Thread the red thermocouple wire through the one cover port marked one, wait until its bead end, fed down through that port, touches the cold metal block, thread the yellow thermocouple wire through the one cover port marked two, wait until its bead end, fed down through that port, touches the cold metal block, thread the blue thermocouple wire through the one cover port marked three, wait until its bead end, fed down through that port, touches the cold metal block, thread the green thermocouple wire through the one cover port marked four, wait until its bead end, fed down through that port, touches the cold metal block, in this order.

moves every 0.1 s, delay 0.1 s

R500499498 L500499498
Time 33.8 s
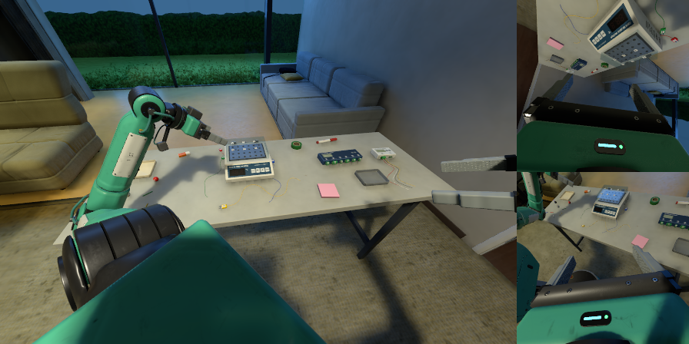C543 R580558306439557555570507571110e637599223 L463579382559566546437502577110e382613318

L499500501501501501500
L498502506501504504460
L497505513502508507460
L494508521503512511460
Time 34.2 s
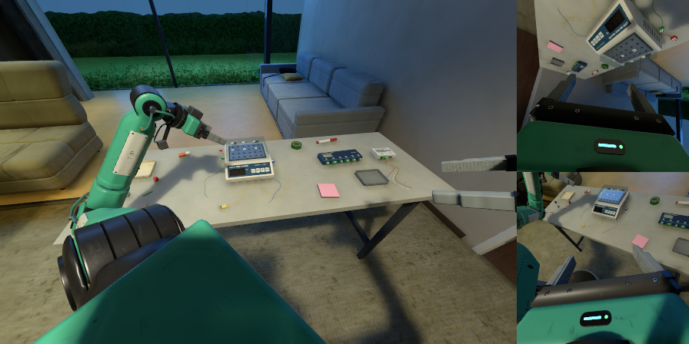C543 R580557306439558555570507571110e637599223 L462580384559568544440499580089e382612319

L492511529503516514460
L491514535503519517462
L490515537504521517500
L489515538504522517500
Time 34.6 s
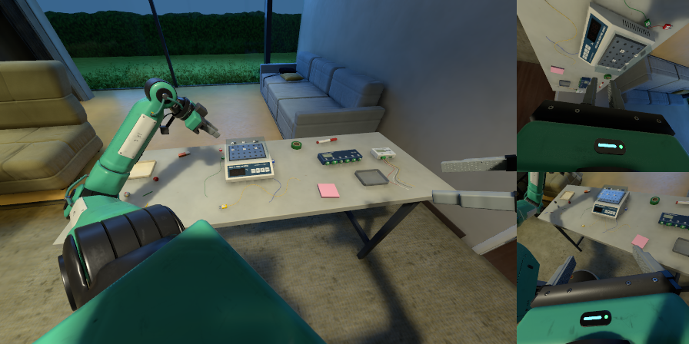C543 R580557306439558555570507571110e637599223 L459586398552579533464485592021e380603325

L489515538503523516500
L490515537502524515500
L490515538501525513500
L490514538500525512500
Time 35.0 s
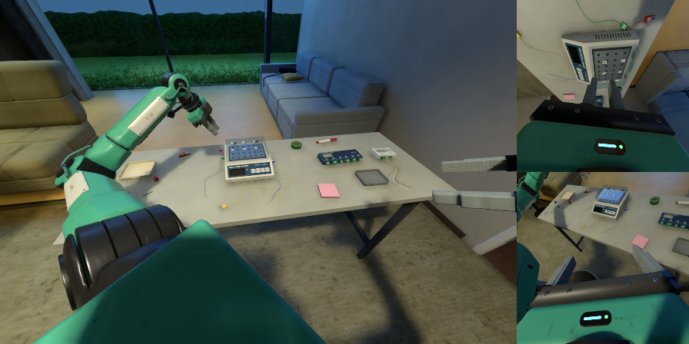C543 R580557306439558555570507571110e637599222 L453594417541590517508478597021e381580337

L490515537500526511500
L489516537499526511500
L488517537498526510500e539431531
L489519535498526508500
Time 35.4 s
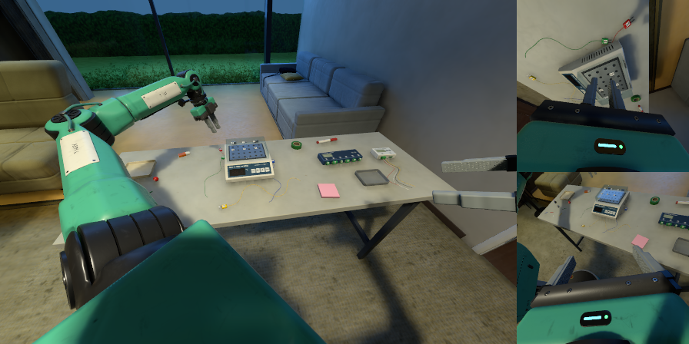C543 R580557306439558555570507571110e637599222 L449601432530595502543484589021e387558346

L492526532497527507500
L493529527496527506500
L496527518496522504500
L498520509498515502500e538506518
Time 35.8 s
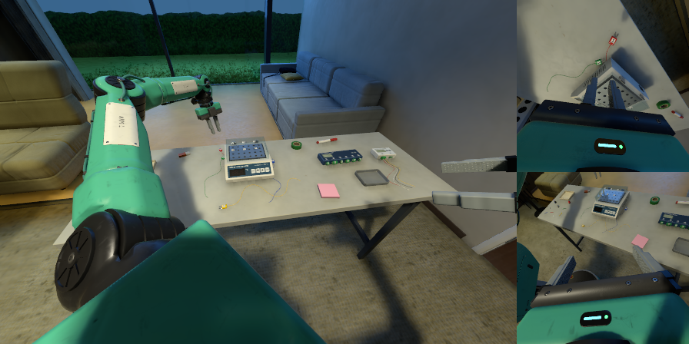C543 R580558306439558555570507571110e637599222 L445612445519597486575495565021e410543360

L498514503499509502500
L499513501499507501500e525505510
L500515501498508501500e537500512
L501514501498506501500e545494511
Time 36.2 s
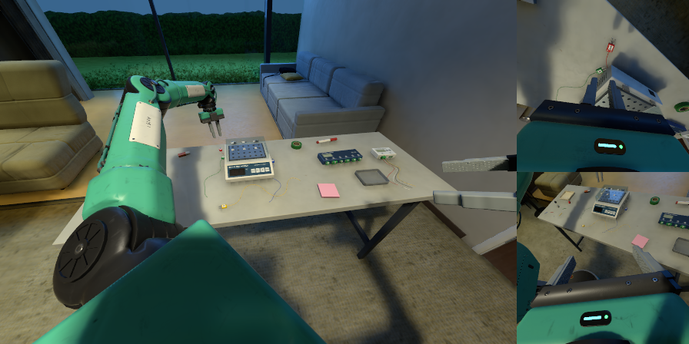C543 R580557306439558555570507571110e637599222 L445620447515597481584498554021e423545366

L501507501500503501500e543491509
L498501500e529494504
L498498498501500500500e512499502
hold
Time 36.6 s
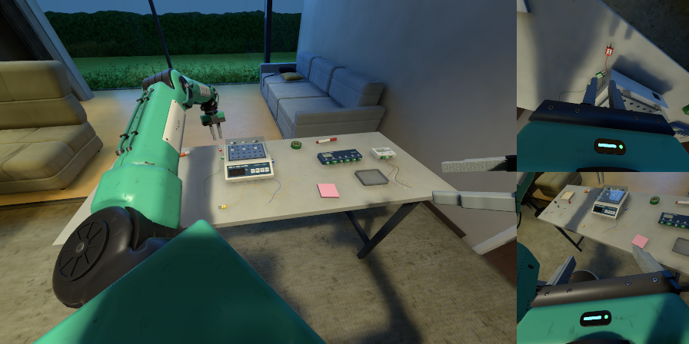C543 R580558306439558555570507571110e636599222 L444623448512597480587499550021e437541370

L499499498
hold
hold
hold
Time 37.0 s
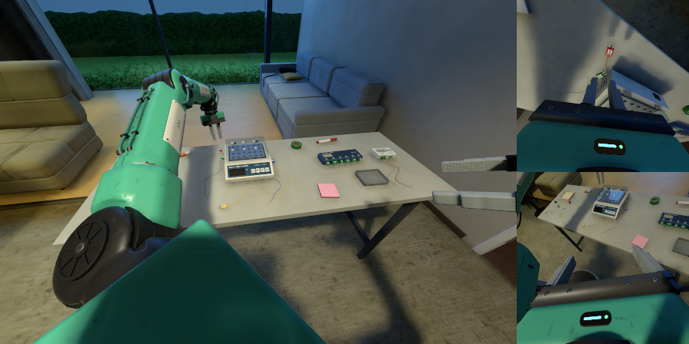C543 R580557306439558555570507571110e637599222 L444623448513597480587499550021e438541370

hold
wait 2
L500497496
hold
L500497497
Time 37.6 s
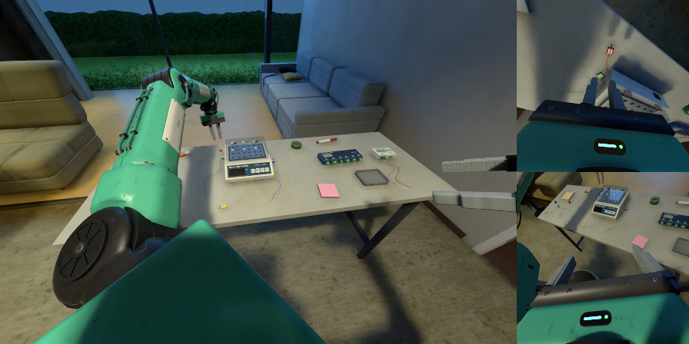C543 R580557306439558555570507571110e637599222 L444623448513597480587499550021e437541369

hold
hold
R500501499 L500500498
R500507499e499508501 L500505498e503510501
R500515498e499516501 L500514498e502519501
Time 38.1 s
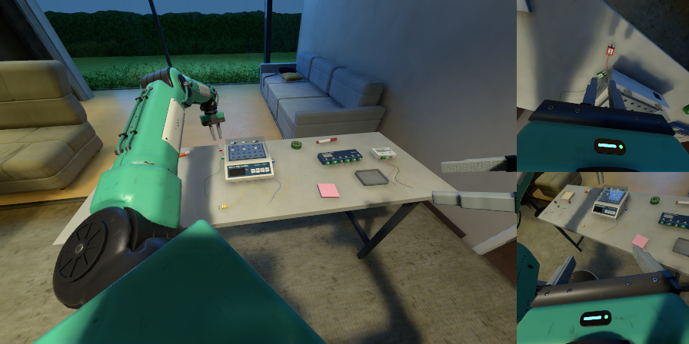C543 R580558306439558555570507571110e637599222 L444623448513597480587499550021e437540369

R500521498e499522500 L500521498e502525501
R500524499e499523498 L500523498e503526502
R500521499e500521499 L500520498e503524501
R500518498e500520501 L501517498e502523501
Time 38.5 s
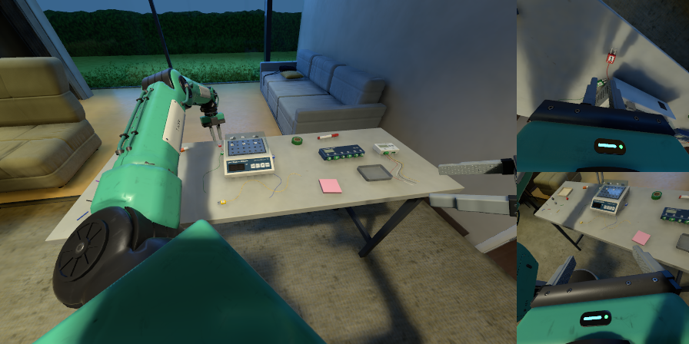C543 R580559306439558555570507571110e636600221 L444624447513597480587499550021e437541370

R500513498e500517504 L501512498e502521500
R500506498 L500505498
hold
hold
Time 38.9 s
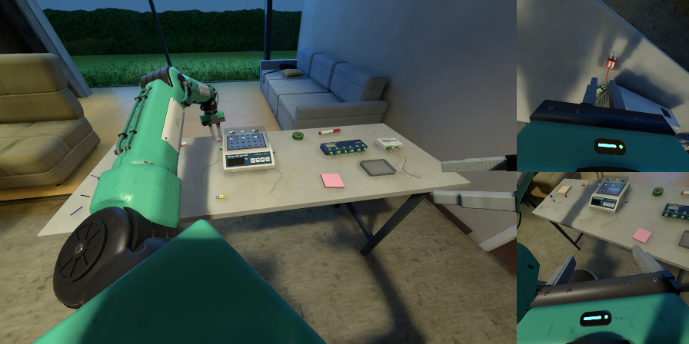C543 R580557306439558555570507571110e637599222 L444622447513597480587499550021e437540369

hold
hold
L501501499502501501494
L502503499504501502500
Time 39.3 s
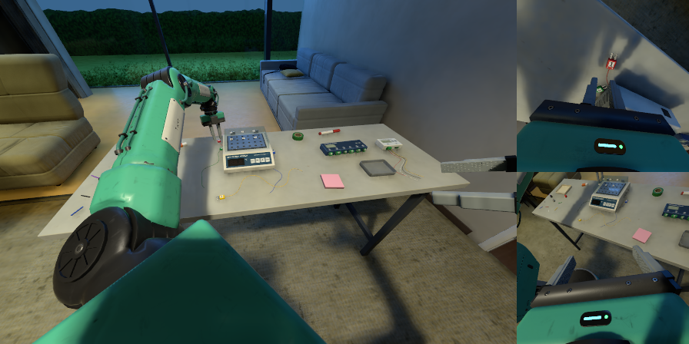C543 R580558306439558555570507571110e637599222 L444623447512597481587499549018e437540369

L503505499506502504500
L504506499507502504500
L503505498506502504500
L502503498504501503500
